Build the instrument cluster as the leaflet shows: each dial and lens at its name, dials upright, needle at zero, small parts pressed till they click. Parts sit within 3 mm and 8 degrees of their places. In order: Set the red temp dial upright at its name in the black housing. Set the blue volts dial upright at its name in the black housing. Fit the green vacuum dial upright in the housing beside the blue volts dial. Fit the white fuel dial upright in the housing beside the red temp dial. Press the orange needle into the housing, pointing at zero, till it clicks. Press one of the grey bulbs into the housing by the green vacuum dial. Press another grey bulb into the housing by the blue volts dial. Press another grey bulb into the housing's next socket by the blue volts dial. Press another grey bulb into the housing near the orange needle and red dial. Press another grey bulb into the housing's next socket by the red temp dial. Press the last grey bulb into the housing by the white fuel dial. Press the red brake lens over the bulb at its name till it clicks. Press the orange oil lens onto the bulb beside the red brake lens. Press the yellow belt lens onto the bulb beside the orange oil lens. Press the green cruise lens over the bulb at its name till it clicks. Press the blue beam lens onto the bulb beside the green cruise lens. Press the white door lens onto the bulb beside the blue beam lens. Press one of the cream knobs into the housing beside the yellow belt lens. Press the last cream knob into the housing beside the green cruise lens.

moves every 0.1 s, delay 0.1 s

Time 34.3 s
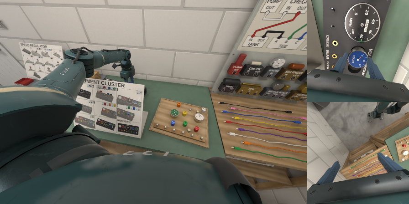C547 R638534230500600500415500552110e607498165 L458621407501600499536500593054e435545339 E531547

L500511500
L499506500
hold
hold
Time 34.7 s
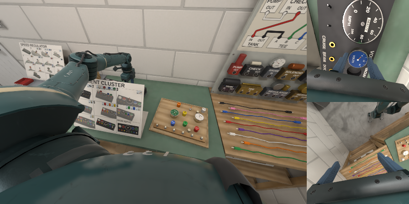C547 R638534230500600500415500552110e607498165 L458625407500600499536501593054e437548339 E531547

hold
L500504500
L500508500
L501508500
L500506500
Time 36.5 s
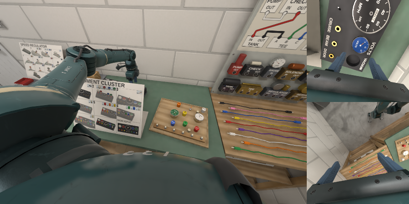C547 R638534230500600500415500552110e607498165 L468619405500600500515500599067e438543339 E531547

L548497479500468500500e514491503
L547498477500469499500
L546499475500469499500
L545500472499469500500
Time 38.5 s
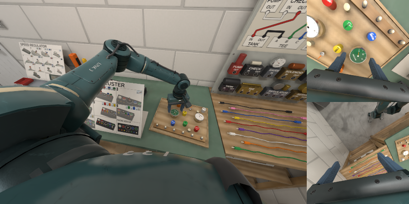C547 R638534230500600500415500552110e607498165 L534628352500600500401500488067e468539340 E531547

L499513501
L499514500e504506499
L500510500e504503499
L500506500
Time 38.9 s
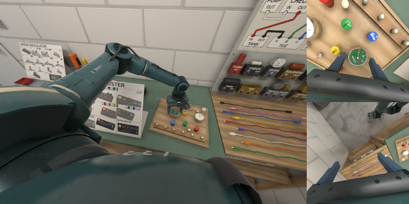C547 R638534230500600500415500552110e607498165 L534632352500600499401500488067e469541340 E531547

L500503500501500500460
L500501500501500500460
L500500500500500500460
L500500500500500500460
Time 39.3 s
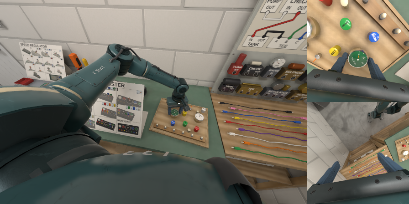C547 R638534230500600500415500552110e607498165 L534634352500600500401500488055e470542340 E531547

L500498500500500500490
L500487500500500500490
L500475501500502500490
L498468506500513500500
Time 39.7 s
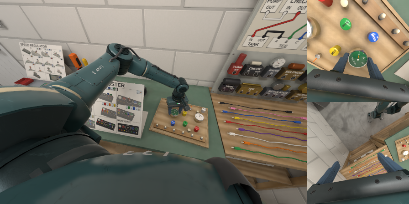C547 R638534230500600500415500552110e607498165 L534632352500600500401500488054e469541340 E531547

L495467513500525500500
L489469525500535500500e487487502
L482473535500541500500e485490502
L476479541500544500500e483495502
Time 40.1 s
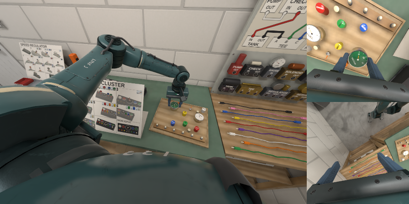C547 R638534230500600500415500552110e607498165 L532618357500600500402500521054e464535341 E531547

L472485541500544500500e481499501
L468490540500544500500e482502501
L464493539500545500500e482504501
L462495538500545500500e482505500
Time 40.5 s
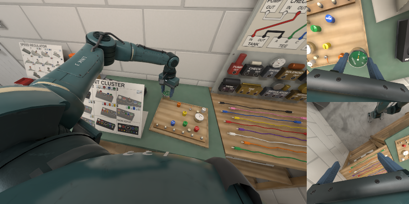C547 R638534230500600500415500552110e607498165 L520611374501600499434501575054e457534341 E531547

L460498534501545500500e482505500
L457500531501545500500e480505499
L455501529501545500500e480506499
L454504526500545500500e482506498
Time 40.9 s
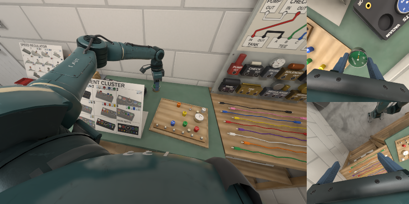C547 R638535230500600500415500552110e607499165 L503610389501600499493501600054e448536341 E531547

L453506522500545500500e483505498
L455508517501542500500
L459512513501539500500
L469516508500532500500
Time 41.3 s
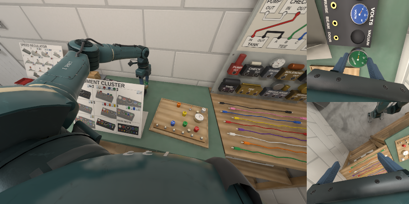C547 R638535230500600500415500552110e607499165 L483613399501600499554500584054e440539340 E531547

L480516505500524500500
L491510502501514501500
L497504500
L501500499500501500500
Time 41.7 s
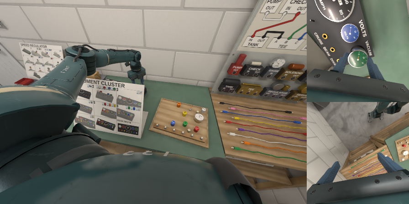C547 R638535230500600500415500552110e607499165 L474619401500600500580500559054e437543339 E531547

L500499500
hold
L501501500
L501507500
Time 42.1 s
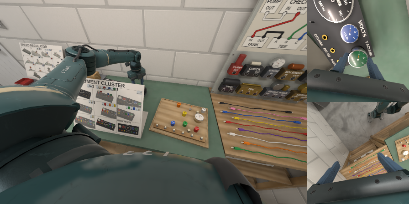C547 R638535230500600500415500552110e607499165 L474619401500600500581500559054e437543339 E531547

L500513500
L500514499
L500511500
L500506500
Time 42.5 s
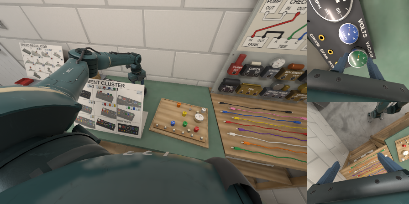C547 R638535230500600500415500552110e607499165 L474624401500600499581500559054e438545339 E531547

hold
hold
hold
L500503500
L500507500
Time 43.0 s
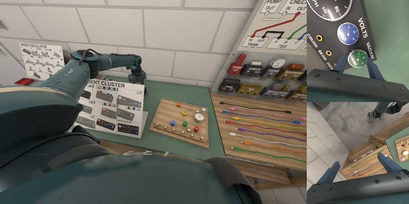C547 R638535230500600500415500552110e607499165 L474625401500600500581500559054e439546339 E531547

L500509500
L500507500
L500504500
L500502500500500500510
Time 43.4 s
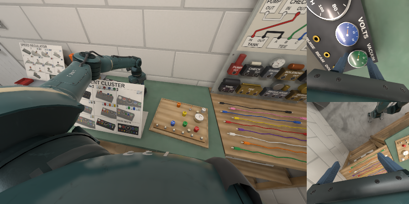C547 R638535230500600500415500552110e607499165 L474628401501600499581500559054e440548339 E531547

L500501500500500500509
hold
hold
L500498500
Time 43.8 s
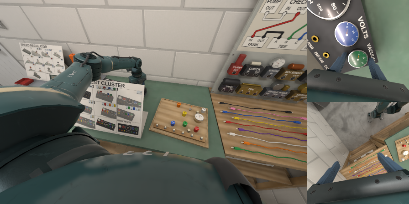C547 R638535230500600500415500552110e607499165 L474629401501600499581500559063e440549339 E531547

L500488500
L502477499500498500500e493484500
L512477493500486500500
L525484485500473500505
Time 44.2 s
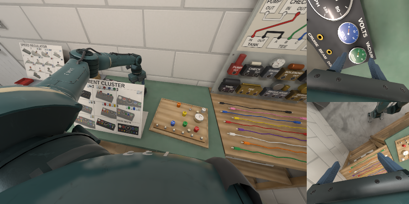C547 R638535230500600500415500552110e607499165 L475623401501600500579500561063e439546339 E531547

L536491478500462500500
L543494474500456500500e510490503
L547496472499453500500e516492503
L547496473499453500500e520493503
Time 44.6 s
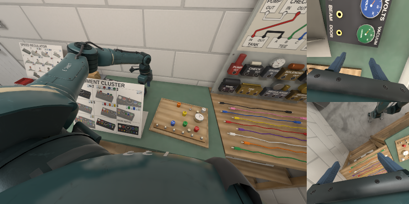C547 R638534230500600500415500552110e607498165 L491618391500600500533500594068e440540340 E531547

L547498473500452500500e523494503
L547499472500452500500e524496502
L547500471500452500500e526498501
L547500472499452500500e531497501
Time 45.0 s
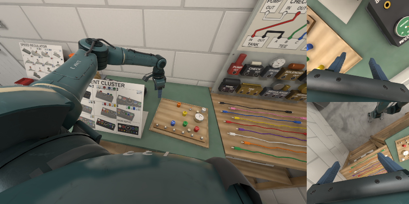C547 R638534230500600500415500552110e607498165 L510618380500600500466500594068e449538341 E531547

L547500472499452500500
L547500473500452500500
L547502472500452500500
L547503472500452499500e538500494
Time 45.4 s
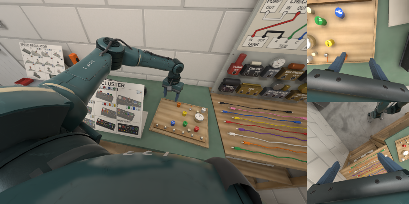C547 R638534230500600500415500552110e607498165 L531618368500600500413500549068e463537341 E531547

L546503473500452499500e541500491
L547503472500452500500e541503487
L546505472500453500500e542505484
L545507473500454500500
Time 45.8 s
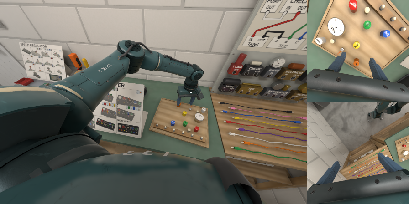C547 R638534230500600500415500552110e607498165 L551619356500600500402500482068e481538337 E531547

L542510475500456500500
L538513477500459499500
L529515483500466499500
L518516490500474500500
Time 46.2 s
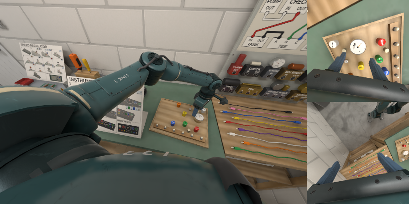C547 R638535230500600500415500552110e607499165 L568624345500600500431500428068e498544328 E531547

L509511495501485500500
hold
hold
hold
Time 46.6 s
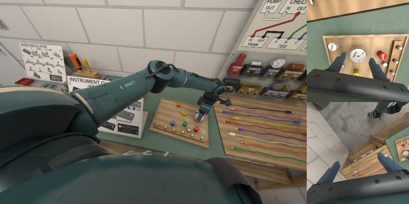C547 R638535230500600500415500552110e607499165 L571628343500600500446500416068e503548323 E531547

L499507500
L499513499
L499514499
L500510500
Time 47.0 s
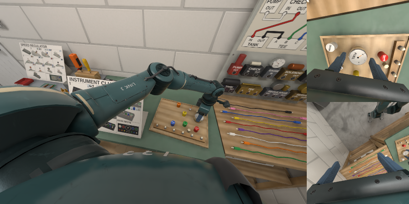C547 R638535230500600500415500552110e607499165 L571632343500600500445500416068e503550323 E531547

L500506500
L500503500500500500460
L500501501500500500460
L500500500500500500460
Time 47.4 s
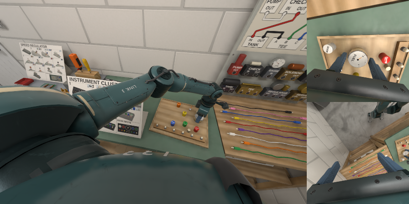C547 R638535230500600500415500552110e607499165 L571634343500600500445500416060e504552322 E531547

L500500500500500500460
L500497500500500500490e500495501
L500486500500500500490e498487505
L500474501500501500490e495480508
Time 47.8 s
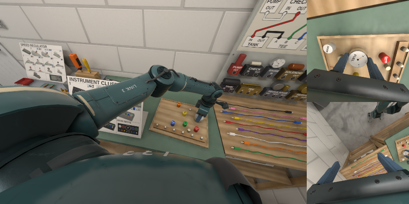C547 R638535230500600500415500552110e607499165 L571633343500600500445500416054e504551322 E531547

L495468507500507500500e490476511
L489468513499513500500
L478472523499518500500
L470477530500521500500
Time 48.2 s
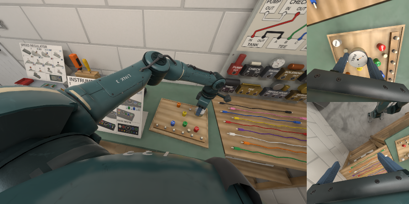C547 R638535230500600500415500552110e607499165 L568620347501600500435500424054e500543326 E531547

L464481534500522500500
L461485535500523500500
L459489534500523500500e466491515
L458491532500522500500e466491513
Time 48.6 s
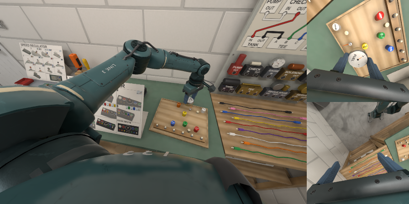C547 R638535230500600500415500552110e607499165 L552613361501600500414501450054e486537335 E531547

L457492530500522501500e468494511
L457493529500522501500e468497509
L455495529500523500500e467498508
L454496528500523500500
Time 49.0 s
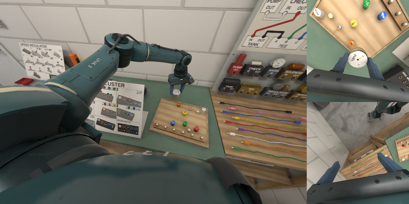C547 R638535230500600500415500552110e607499165 L534609374501600500402501480054e472534339 E531547

L453496526500523500500
L453496525500523500500
L451498523500523500500
L451499521500522500500e470499500
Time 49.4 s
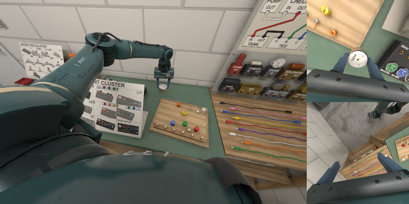C547 R638534230500600500415500552110e607498165 L514608385501600499401501514054e457534341 E531547

L450499520500522501500e471498498
L450498520501523501500e471501497
L450499518501523500500e471501496
L449500516500523500500e473503496
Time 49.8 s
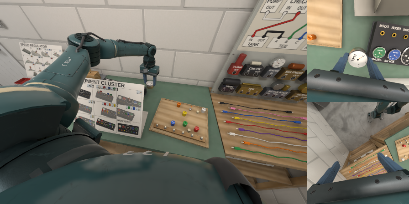C547 R638534230500600500415500552110e607498165 L492607394501600500411501545054e444534341 E531547

L449500515500523500500e475502495
L448501513500523500500e476501494
L448502512500523500500
L447502511500523501500
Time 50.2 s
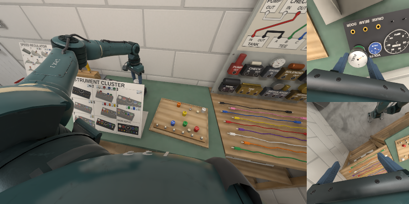C547 R638534230500600500415500552110e607498165 L471608400501600500431501572054e433535338 E531547

L447503509500523501500
L447503507500522500500
L447504505500522500500
L447506503500523500500
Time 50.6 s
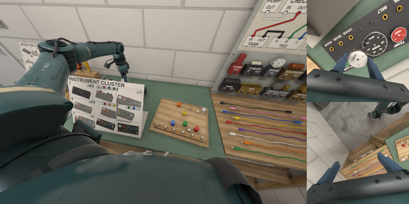C547 R638534230500600500415500552110e607498165 L448609403501600499458501591054e424537335 E531547

L451507502501522500500
L456509500501520500500e488503495
L466512499500516501500
L477513498500512501500
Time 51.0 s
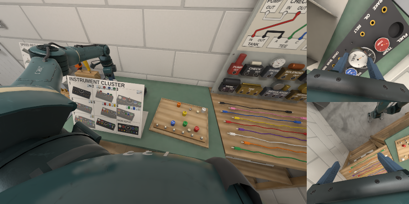C547 R638534230500600500415500552110e607499165 L428613404501600500487500599054e417540332 E531547

L488509499500507500500
hold
hold
hold
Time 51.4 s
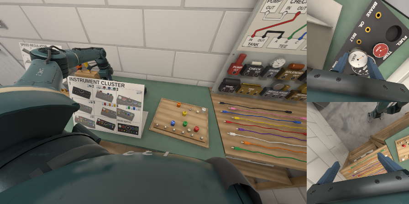C547 R638535230500600500415500552110e607499165 L423616404501600500495501600054e417542331 E531547

hold
hold
B499503499
B497507496
B494512493
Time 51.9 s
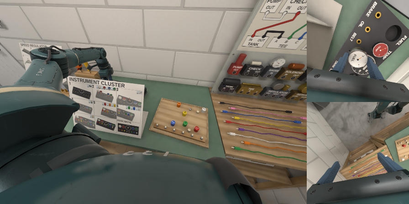C547 R638535230500600500415500552110e607499165 L423616404501600500495501600054e416542331 E531547

B492517491
B490522489
B488526487
B486529485
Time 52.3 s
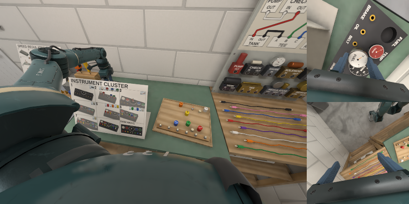C547 R638535230500600500415500552110e608499166 L423616404501600500495501600054e417542331 E531547

B485532484
B485535482
B484537481
B483538480
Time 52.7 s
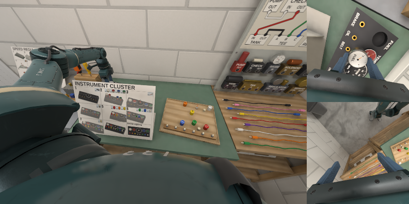C547 R638535230500600500415500552110e609499166 L423616404501600500495500600054e418542331 E531547

B483538480
B483538480
B483537481
B484535482
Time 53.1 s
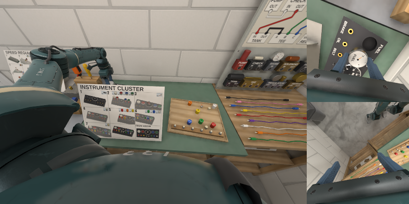C547 R638535230500600500415500552110e609499166 L423616404501600499495501600054e418542331 E531547

B485533483
B486530485
B488526486
B490522488
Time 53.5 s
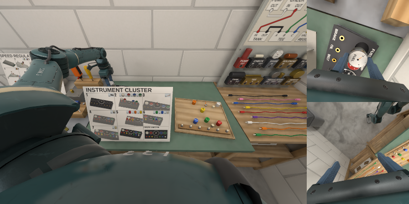C547 R638534230500600500415500552110e609499165 L424616404501600499495501600054e418542331 E531547

B492519490
B494514493
B496509496
hold
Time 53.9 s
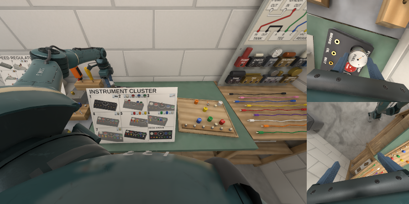C547 R638534230500600500415500552110e608499165 L424616404501600499495501600054e417542331 E531547

hold
hold
hold
hold
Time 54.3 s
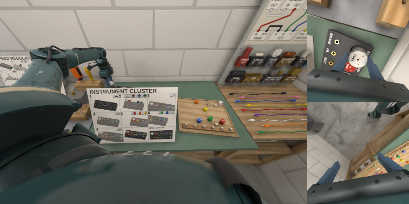C547 R638535230500600500415500552110e607499165 L423616404501600500495501600054e416542332 E531547

L502500498
L504502497
L503512498
L500522499
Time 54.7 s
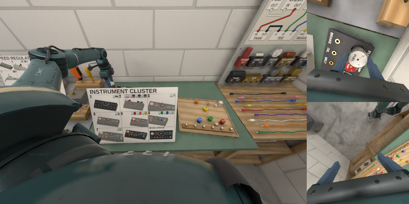C547 R638535230500600500415500552110e607499165 L425617403501600500495500600054e416542331 E531547

L499522500
L500514500
L500506500
hold
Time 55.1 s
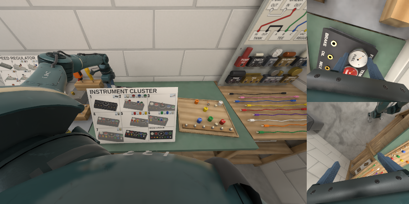C547 R638535230500600500415500552110e607499165 L424625403501600499495501600054e418546332 E531547

hold
hold
L500504500
L500507500
L500508500
